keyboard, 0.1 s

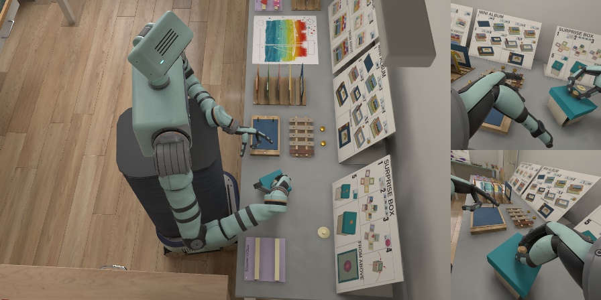R 99 1508 669, -31 86 41, 77 -3 63, 12, tips 13 27 104, 20 51 105, 5 52 104. L 33 1496 803, 33 57 -75, -90 -4 -42, 76, tips 14 24 97, 20 -104 96, 5 -27 80. Base. Camera 1603, -5 88 47, 100 6 0

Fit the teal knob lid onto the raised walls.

R> x12 L> a1 r3 w3
